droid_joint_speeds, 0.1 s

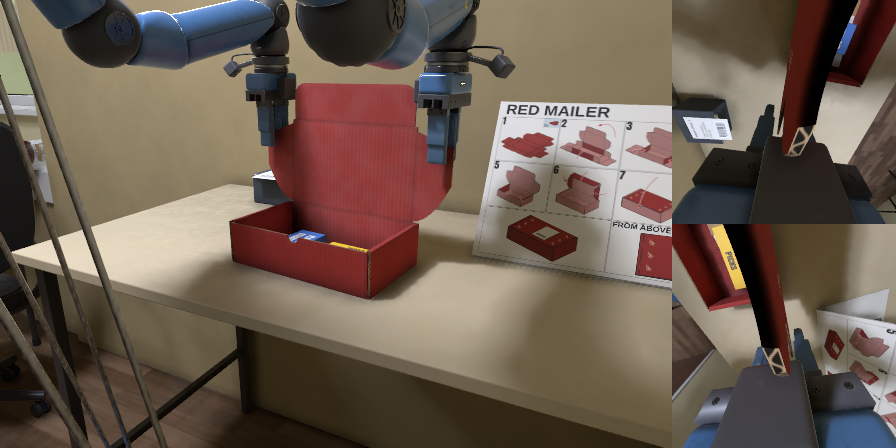R joints -5 28 76 0 -105 -85, 598 -172 196, 0 0 -100, 100 0 0, 29. L joints -4 28 76 0 -104 -86, 600 175 195, 0 0 -100, -100 0 0, 28. Torso joints 794. Base. Camera -130 -459 325, 79 53 -30, 56 -83 0

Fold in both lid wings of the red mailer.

[0.00, 0.00, 0.00, 0.00, 0.00, 0.00, 0.74, 0.00, 0.00, 0.00, 0.00, 0.00, 0.00, 0.74, 0.000, 0.000, 0.000, 0.00]
